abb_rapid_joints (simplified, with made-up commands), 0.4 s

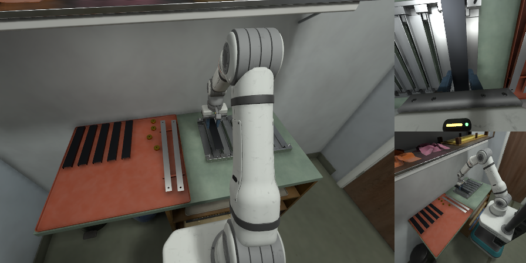R joints 6 33 104 1 40 -6, 599 -58 904, 5 0 -100, 2 100 0, 37. Torso joints 488. Base. Camera 2 134 1519, 67 -13 -73, -19 -98 0
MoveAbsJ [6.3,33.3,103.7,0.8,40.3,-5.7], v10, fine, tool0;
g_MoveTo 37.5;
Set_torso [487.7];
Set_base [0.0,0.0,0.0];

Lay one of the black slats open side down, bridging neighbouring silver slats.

MoveAbsJ [8.1,33.3,104.2,0.5,39.5,-7.2], v50, fine, tool0;
g_MoveTo 0.0;
Set_base [0.1,0.0,0.0];
